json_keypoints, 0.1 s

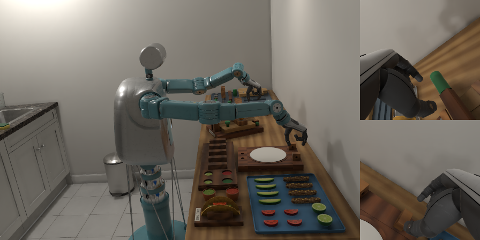R 703 -375 117, 3 16 -99, 97 -25 -1, 28, tips 14 17 124, 15 77 125, 6 43 74. L 680 192 188, -4 18 -98, -99 -16 1, 29, tips 15 -17 124, 15 -77 125, 6 -43 74. Base. Camera 131 -1696 734, 4 95 -31, 99 -8 -11
{"right": {"points": [698.6, -393.9, 235.4, 679.1, -369.1, 117.1, 726.0, -381.3, 116.7], "thumb": [14.5, 16.9, 124.2], "index": [14.8, 77.5, 125.4], "middle": [6.2, 43.2, 73.7]}, "left": {"points": [685.2, 170.9, 305.6, 656.0, 188.2, 188.0, 703.9, 196.0, 187.3], "thumb": [15.2, -16.6, 124.2], "index": [15.0, -77.0, 125.4], "middle": [6.0, -43.4, 74.1]}, "base": [0.0, 0.0, 0.000]}

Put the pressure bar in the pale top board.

{"right": {"points": [698.8, -393.9, 236.7, 679.4, -369.1, 118.4, 726.0, -381.2, 118.1], "thumb": [14.6, 17.3, 124.2], "middle": [6.2, 43.3, 73.9]}, "left": {"points": [685.3, 170.8, 306.6, 655.9, 188.1, 188.9, 704.1, 195.9, 188.2], "thumb": [15.3, -16.6, 124.2], "index": [15.1, -76.5, 125.3], "middle": [6.0, -43.5, 74.3]}}
